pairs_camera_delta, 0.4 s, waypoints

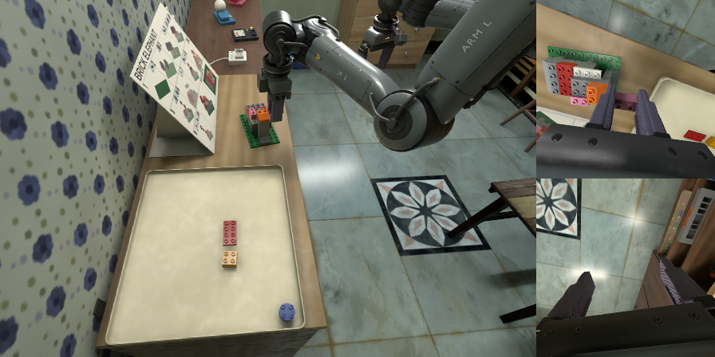R 342 -372 912, -3 61 79, -89 34 -30, 94. L 18 -180 742, -2 62 79, 24 77 -59, 30. Base. Camera 609, 3 -61 -79

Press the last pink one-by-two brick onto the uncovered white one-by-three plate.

R: position x=+1 y=+0 z=+0 rotation rx=+0.0 ry=+0.0 rz=+0.0 | L: position x=-7 y=-57 z=+48 rotation rx=+0.4 ry=-1.6 rz=-1.6 grip=-30 | base forward=+0 left=+0 turn_left=+0.0
